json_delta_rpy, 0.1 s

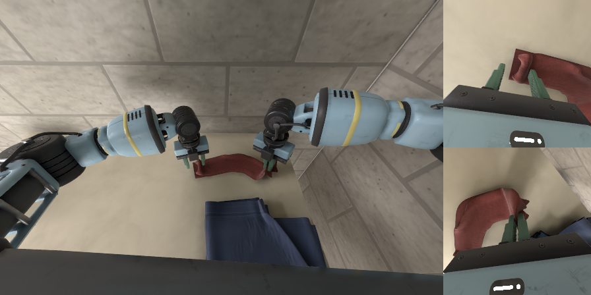R 492 -146 81, -6 -8 -100, -59 -80 10, 6. L 518 124 41, 0 0 -100, 32 -95 0, 50. Base. Head 3 49. Camera 187 4 519, 66 3 -75, 5 -100 0

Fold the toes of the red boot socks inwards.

{"right": {"position": {"x": 2.6, "y": 3.8, "z": 1.7}, "rotation": {"roll": -0.7, "pitch": 0.4, "yaw": 0.2}, "grip": 0.07}}
